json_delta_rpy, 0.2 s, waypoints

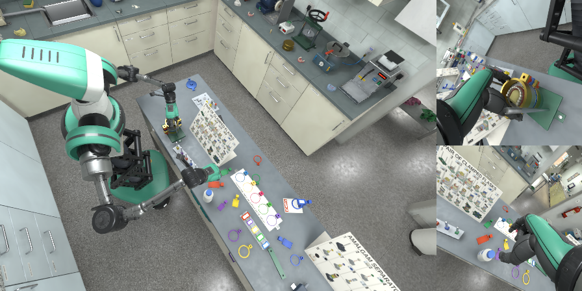R 470 -400 321, 0 0 -100, 92 39 0, 36, tips 15 12 124, 15 81 125, 7 44 74, -10 40 66, -22 39 59. L 354 65 120, 11 -2 -99, 20 98 1, 86, tips 15 3 126, 24 -99 126, 6 -97 125, -10 -42 56, -22 -42 51. Base. Camera 351 -679 1214, 20 42 -88, 96 -25 10

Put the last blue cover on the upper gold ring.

{"right": {"rotation": {"roll": -0.3, "pitch": 0.1, "yaw": 0.5}, "grip": 0.38, "thumb": {"thumb_x": 0.0, "thumb_y": -0.6, "thumb_z": 0.0}, "index": {"index_x": 0.9, "index_y": -0.3, "index_z": 0.0}, "middle": {"middle_x": 0.0, "middle_y": -0.2, "middle_z": -0.8}, "ring": {"ring_x": -0.1, "ring_y": -0.3, "ring_z": -0.2}, "little": {"little_x": 0.2, "little_y": 0.0, "little_z": 0.1}}, "left": {"position": {"x": 6.9, "y": 14.1, "z": 25.8}, "rotation": {"roll": 0.3, "pitch": 0.1, "yaw": 0.3}, "grip": 0.91, "thumb": {"thumb_x": 0.0, "thumb_y": 0.5, "thumb_z": 0.0}, "index": {"index_x": -0.1, "index_y": -0.8, "index_z": -0.3}, "middle": {"middle_x": 0.0, "middle_y": -0.1, "middle_z": 0.0}, "ring": {"ring_x": 0.0, "ring_y": 2.1, "ring_z": 8.2}, "little": {"little_x": 1.3, "little_y": 3.0, "little_z": 6.5}}, "base": {"forward": 0.4, "left": -0.5, "turn_left": -0.1}}
